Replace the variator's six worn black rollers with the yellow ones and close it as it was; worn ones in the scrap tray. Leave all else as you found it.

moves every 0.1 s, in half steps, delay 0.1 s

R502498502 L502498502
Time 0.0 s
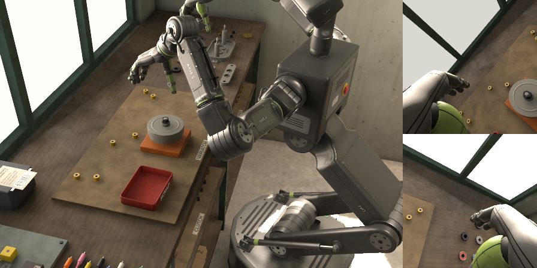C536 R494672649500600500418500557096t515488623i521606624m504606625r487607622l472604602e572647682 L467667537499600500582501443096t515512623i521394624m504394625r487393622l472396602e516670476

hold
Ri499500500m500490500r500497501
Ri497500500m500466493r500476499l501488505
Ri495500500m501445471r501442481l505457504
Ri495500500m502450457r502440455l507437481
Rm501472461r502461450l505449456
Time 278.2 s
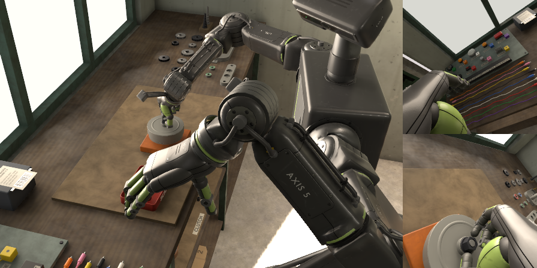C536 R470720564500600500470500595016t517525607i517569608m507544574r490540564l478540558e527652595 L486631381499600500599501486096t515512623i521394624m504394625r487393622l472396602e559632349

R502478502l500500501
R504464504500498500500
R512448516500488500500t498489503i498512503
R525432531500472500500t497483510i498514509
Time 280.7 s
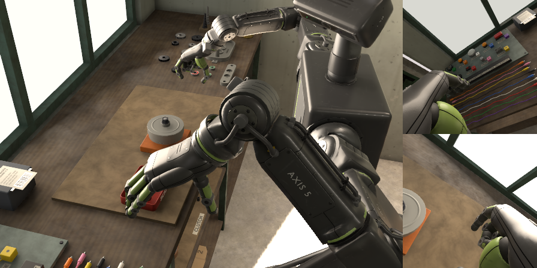C536 R492696594500600500408500539041t515508618i515586618m507544574r490540566l479539559e585650614 L486631381499600500599501486096t515512623i521394624m504394625r487393622l472396602e559632349

hold
hold
hold
hold
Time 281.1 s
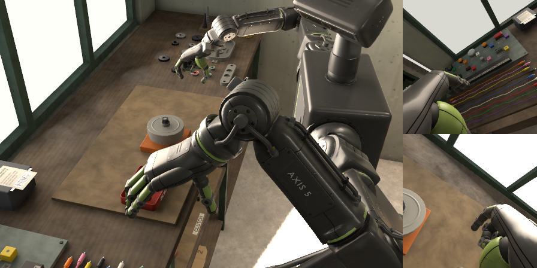C536 R492696594500600500408500539041t515508618i515586618m507544574r490540566l479539559e585650614 L486631381499600500599501486096t515512623i521394624m504394625r487393622l472396602e559632349

done
